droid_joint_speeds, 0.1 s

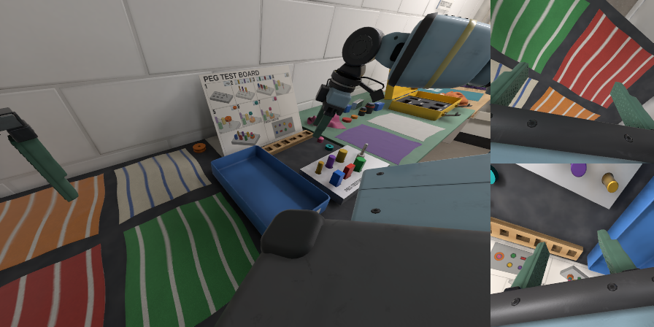R joints 88 127 -46 113 115 -81 -23, 295 -587 148, 23 -1 -97, -29 95 -7, 66. L joints 154 11 -83 88 120 -103 82, 432 -2 239, 0 0 -100, 0 100 0, 110. Torso joints 297. Base. Head -54 37. Camera 198 -71 371, 46 -65 -60, -81 -58 0

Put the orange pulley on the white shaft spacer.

[-0.25, -0.09, 0.28, 0.16, -0.08, 0.23, 0.95, 0.40, 0.00, 0.00, 0.00, 0.00, 0.00, 0.00, 0.00, 0.00, 0.000, 0.000, 0.000, 0.00, 0.00, 0.00]
